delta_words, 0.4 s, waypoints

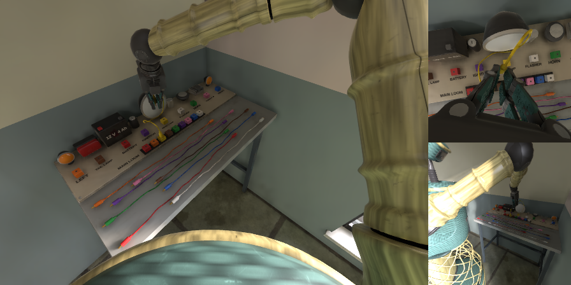R -228 398 585, -20 94 27, 92 8 38, 11. Base. Camera 567, 0 74 68, 100 0 0

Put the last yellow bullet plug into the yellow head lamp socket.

R right 11 down 40 away 31 tipaway 12 ccw 11 tipleft 3 close 11 B500500500
